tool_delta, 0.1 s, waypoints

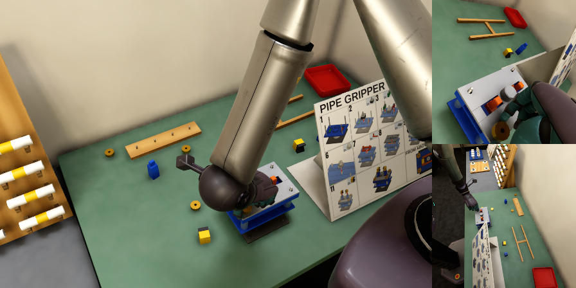R 64 679 451, -1 100 0, 58 0 82, 17, tips 14 24 125, 15 69 126, 6 44 72, -10 41 64, -21 39 58. Camera 807, 0 73 68, 100 0 0

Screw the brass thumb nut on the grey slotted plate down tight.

R499499499500500381499t500501500i501500500m499500502r500499502l500500500
